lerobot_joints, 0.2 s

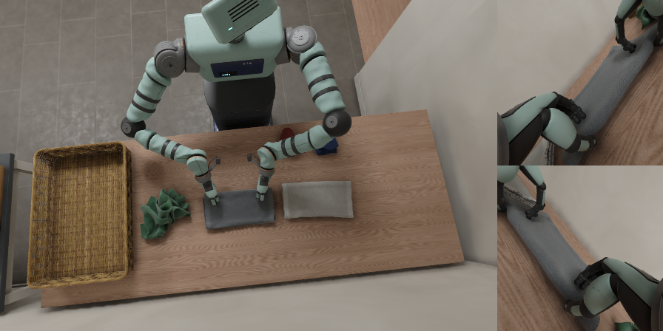R joints 46 52 -52 111 31 -67 81, 551 -151 20, 28 7 -96, 93 22 29, 29, tips 13 19 104, 18 59 105, 3 61 105. L joints 98 38 -114 105 34 -67 137, 552 42 19, 28 -7 -96, -93 22 -28, 31, tips 13 -18 105, 18 -61 105, 3 -62 105. Torso joints 213. Base. Camera 659 -4 1186, -20 1 -98, 10 99 -1
{"right_j1.pos": 45.5, "right_j2.pos": 51.6, "right_j3.pos": -52.4, "right_j4.pos": 111.5, "right_j5.pos": 31.5, "right_j6.pos": -66.6, "right_j7.pos": 80.7, "right_grip.pos": 36, "right_thumb_x.pos": 13.1, "right_thumb_y.pos": 18.9, "right_thumb_z.pos": 104.2, "right_index_x.pos": 17.7, "right_index_y.pos": 59.4, "right_index_z.pos": 105.1, "right_middle_x.pos": 3.4, "right_middle_y.pos": 61.0, "right_middle_z.pos": 105.1, "left_j1.pos": 98.3, "left_j2.pos": 37.9, "left_j3.pos": -113.9, "left_j4.pos": 104.7, "left_j5.pos": 34.0, "left_j6.pos": -67.0, "left_j7.pos": 136.8, "left_grip.pos": 39, "left_thumb_x.pos": 12.7, "left_thumb_y.pos": -17.6, "left_thumb_z.pos": 104.5, "left_index_x.pos": 17.9, "left_index_y.pos": -60.5, "left_index_z.pos": 105.2, "left_middle_x.pos": 3.5, "left_middle_y.pos": -61.9, "left_middle_z.pos": 105.2, "t1.pos": 212.7, "forward.pos": 0.0, "left.pos": 0.0, "turn_left.pos": 0.0}

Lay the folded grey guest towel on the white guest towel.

{"right_j1.pos": 43.3, "right_j2.pos": 50.9, "right_j3.pos": -51.8, "right_j4.pos": 111.6, "right_j5.pos": 24.9, "right_j6.pos": -64.2, "right_j7.pos": 81.7, "right_grip.pos": 11, "right_thumb_x.pos": 14.1, "right_thumb_y.pos": 34.9, "right_thumb_z.pos": 100.2, "right_index_x.pos": 17.8, "right_index_y.pos": 49.4, "right_index_z.pos": 102.1, "right_middle_x.pos": 3.4, "right_middle_y.pos": 56.0, "right_middle_z.pos": 103.1, "left_j1.pos": 96.6, "left_j2.pos": 37.4, "left_j3.pos": -114.0, "left_j4.pos": 104.6, "left_j5.pos": 29.8, "left_j6.pos": -70.0, "left_j7.pos": 140.3, "left_grip.pos": 11, "left_thumb_x.pos": 13.7, "left_thumb_y.pos": -34.6, "left_thumb_z.pos": 100.5, "left_index_x.pos": 16.9, "left_index_y.pos": -49.5, "left_index_z.pos": 103.2, "left_middle_x.pos": 3.5, "left_middle_y.pos": -55.9, "left_middle_z.pos": 104.2, "t1.pos": 214.1, "forward.pos": 0.0, "left.pos": 0.0, "turn_left.pos": 0.0}
